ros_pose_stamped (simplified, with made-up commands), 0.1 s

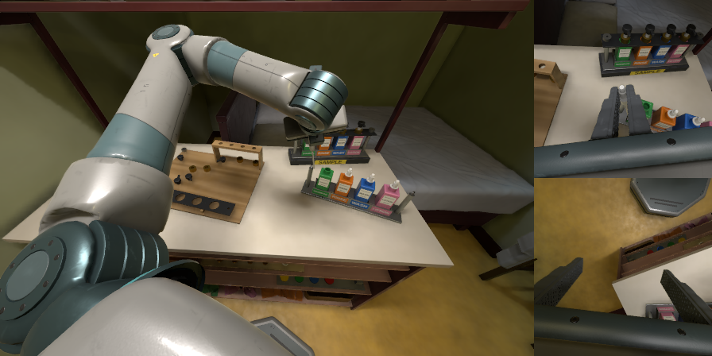R 438 -284 258, 0 0 -100, 0 100 0, 128. L 586 197 263, 69 22 -69, 51 -82 24, 12. Base. Head 34 44. Camera 123 45 554, 59 40 -70, 56 -83 0
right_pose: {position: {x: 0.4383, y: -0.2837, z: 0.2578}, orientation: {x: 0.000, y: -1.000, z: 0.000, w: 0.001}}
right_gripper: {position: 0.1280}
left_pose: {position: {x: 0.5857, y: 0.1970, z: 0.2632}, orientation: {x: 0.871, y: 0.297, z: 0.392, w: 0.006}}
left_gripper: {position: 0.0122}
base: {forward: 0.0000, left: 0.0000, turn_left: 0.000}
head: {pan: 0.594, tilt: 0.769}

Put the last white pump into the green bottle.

right_pose: {position: {x: 0.4385, y: -0.2844, z: 0.2577}, orientation: {x: 0.000, y: -1.000, z: 0.000, w: 0.001}}
left_pose: {position: {x: 0.6326, y: 0.1377, z: 0.2637}, orientation: {x: 0.890, y: 0.155, z: 0.427, w: -0.046}}
left_gripper: {position: 0.0000}
base: {forward: -0.0001, left: 0.0000, turn_left: 0.000}
